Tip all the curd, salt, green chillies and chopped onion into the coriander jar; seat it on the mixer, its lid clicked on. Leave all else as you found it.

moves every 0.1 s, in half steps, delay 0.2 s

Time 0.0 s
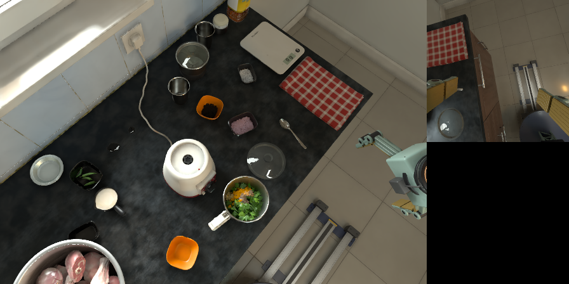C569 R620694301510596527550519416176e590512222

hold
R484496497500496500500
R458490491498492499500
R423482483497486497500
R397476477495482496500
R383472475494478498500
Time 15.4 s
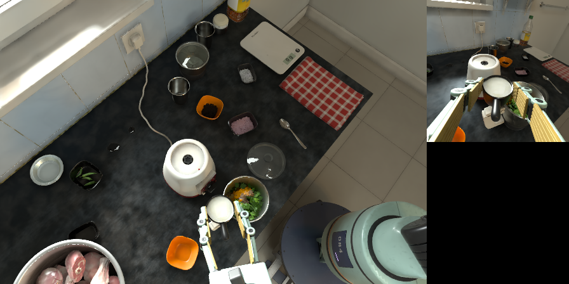C569 R511689269484552584598501518072e585548225

R561504489494514498500
R550504493495512496500
R538504495497510497500
R518502497
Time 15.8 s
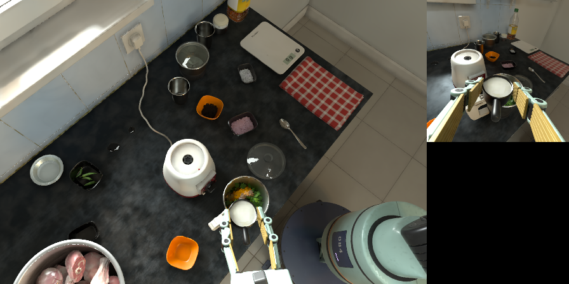C569 R525689267492555583600501509072e592545225

R506500499
hold
hold
hold
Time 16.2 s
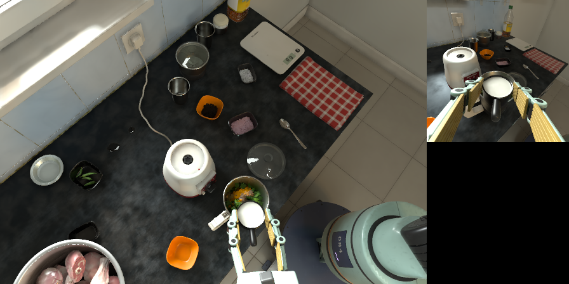C569 R529690267496556583600500505072e593545226

hold
R500496500492500501500
R502494501482500500500
R502490504473500498500
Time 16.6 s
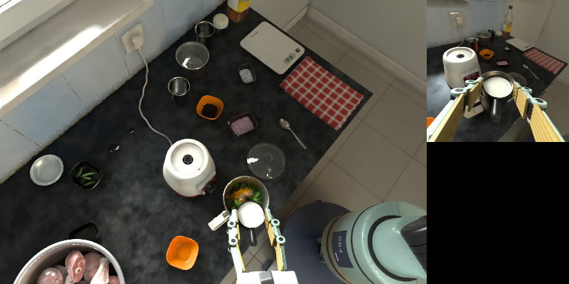C569 R529690267496556583600500505072e593545226

R499492504469500497500
R500490503467500499500
R500492503467500502500
R499492504467498502500
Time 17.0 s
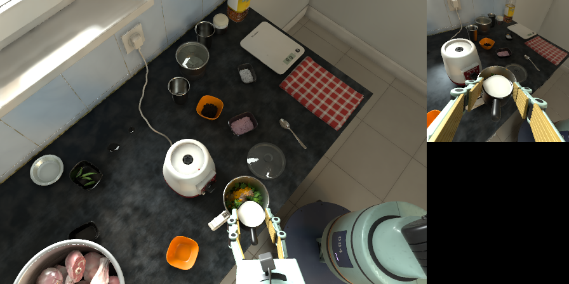C569 R529688267497571570600499505072e602540234

R499494507469498500500
R499494507469500500500
R501496506469500500500
R499496507469500500500
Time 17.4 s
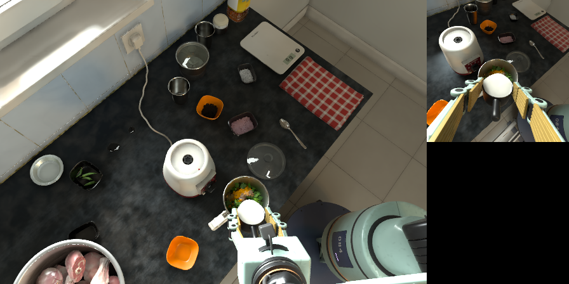C569 R529687268498586552600499506072e615536244

R499496507469500500500
R499498510469500500500
R499500510470500498500
R499502510470500498500
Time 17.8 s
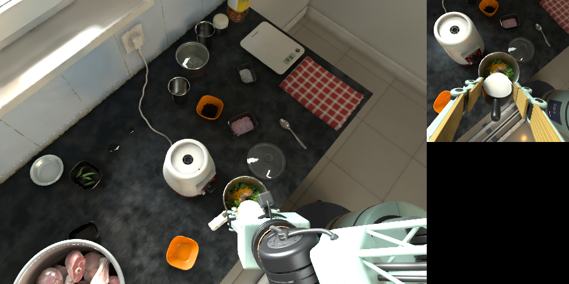C569 R528686270499595530600500505072e622534251

R499504510470500498500
R500504513469500500500
R500504513469500500500
R500504513469500500500
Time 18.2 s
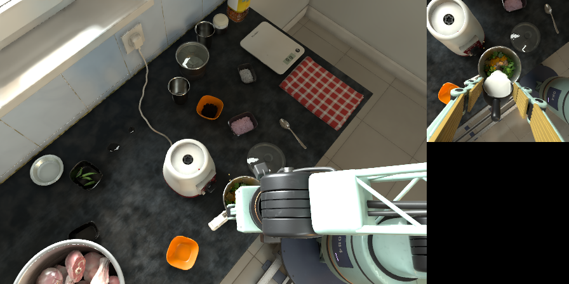C569 R528687272500600505600500506072e624534257

R498506512469500497500
R498508514466500497500
R498510514463500498500
R500508516463500498500
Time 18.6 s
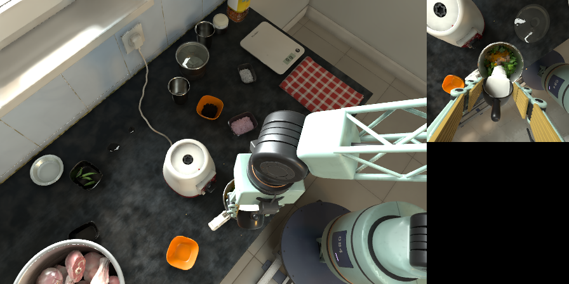C569 R528688275501599484600500506072e620534262

R500510516463500498500
R498508514463500498500
R497508516462500499500
R500506516460500498500
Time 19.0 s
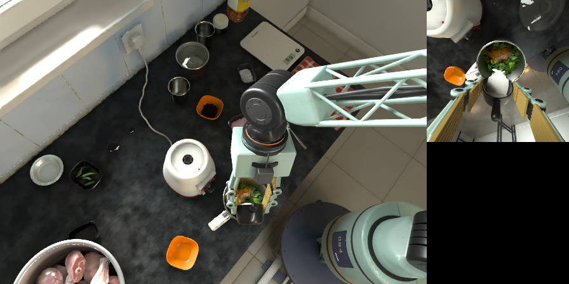C569 R528690278502591458600500506072e610538273

R500506516460500498500
R500504516461500496500
R500504516461500496500
R498506514460500498500
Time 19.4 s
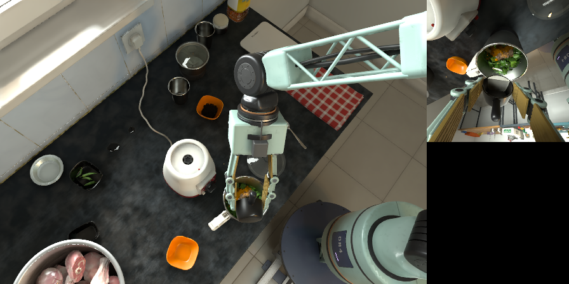C569 R528691281503576435600501505072e598544288

R498508514460500498500
R500508513460500498500
R500510513460500498500
R501510514460500498500
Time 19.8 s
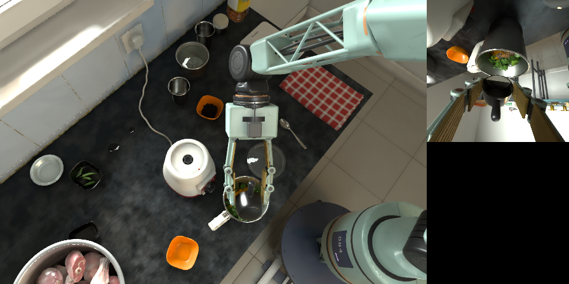C569 R528692284504555416600500505072e586554305

R498508514460500498500
R500504513460500498500
R499500510460500498500
R501496508460498498500
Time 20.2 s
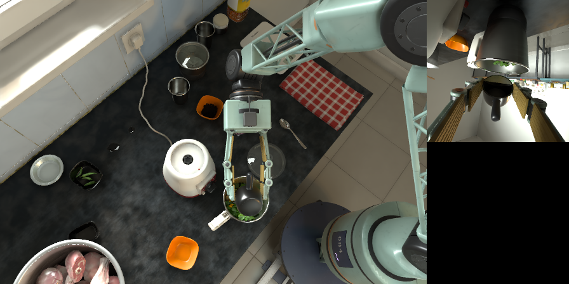C569 R528694287505529405600500505072e574569322

R499494510463500498500
R499496507470500498500
R501496506480500499500
R500498503490500499500
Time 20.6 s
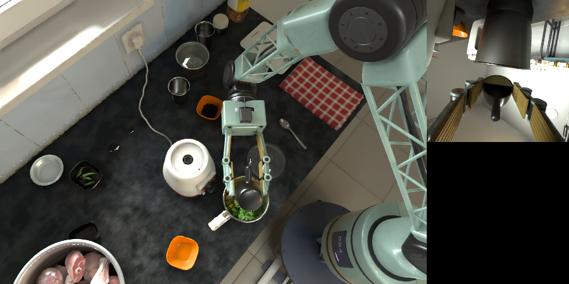C569 R527693289505503400600500505072e564584335

hold
hold
hold
hold
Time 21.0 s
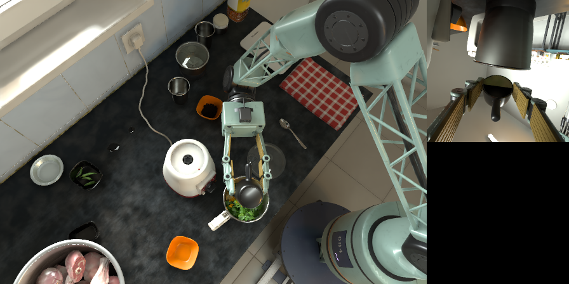C569 R527693290505497400600500505072e561589339

hold
hold
hold
hold
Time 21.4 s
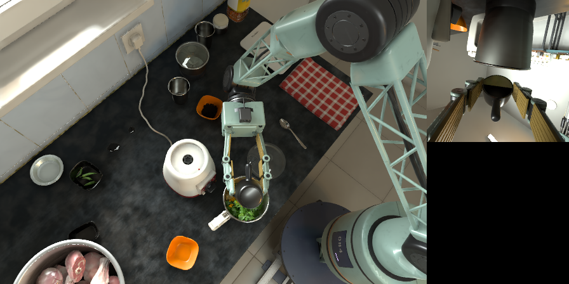C569 R527693290505497400600500505072e561589339

hold
hold
hold
hold
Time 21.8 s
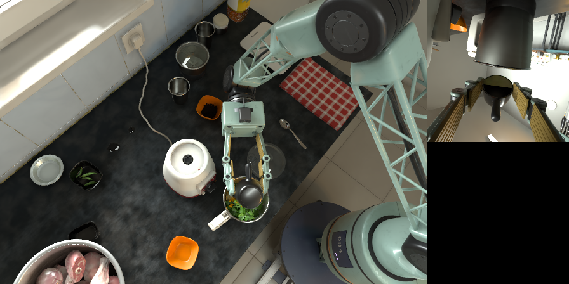C569 R527693290505497400600500505072e561589339

hold
hold
hold
hold
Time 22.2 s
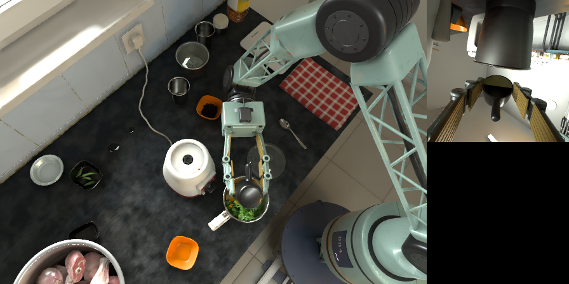C569 R527693290505497400600500505072e561589339

hold
hold
hold
hold
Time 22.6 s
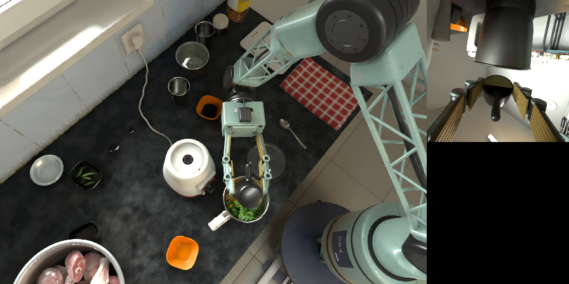C569 R527693290505497400600500505072e561589339

hold
hold
hold
hold
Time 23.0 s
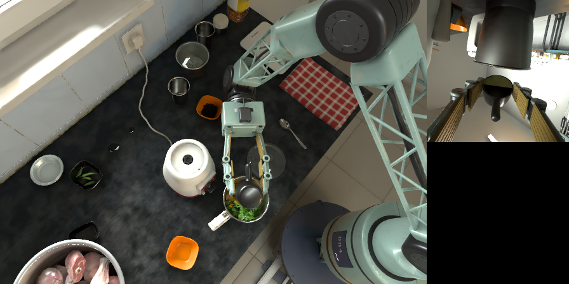C569 R527693290505497400600500505072e561589339

hold
hold
R501448498
R501414498
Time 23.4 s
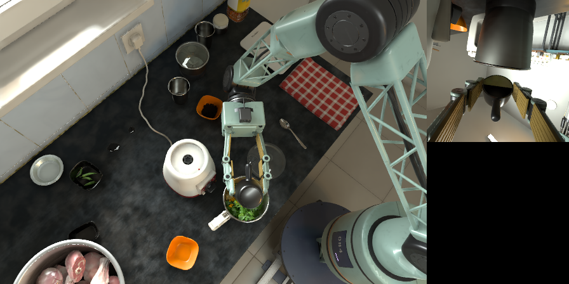C569 R527693290505497400600500505072e561589339

R503472497
R497552500497500500500
R496522505
R500452500
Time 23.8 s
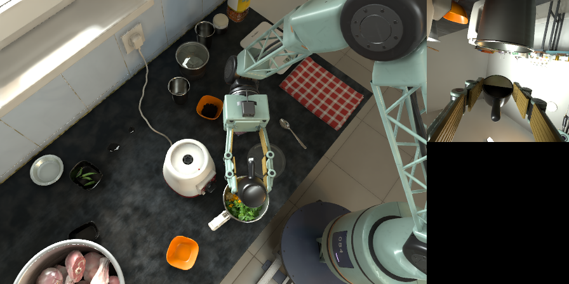C569 R528685289505500400600501505072e567581334

R505480497
R501550498
R497522503
R500452500
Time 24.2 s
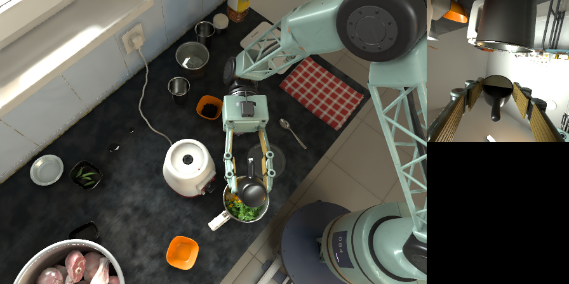C569 R528686289505499400600500505072e566582334

R503480497
R500558500
R497572503
R500532500
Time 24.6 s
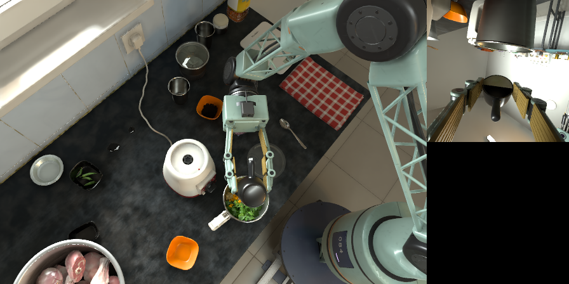C569 R528686289505499400600501505072e566582334

hold
R500498500506500499500
hold
R500500500
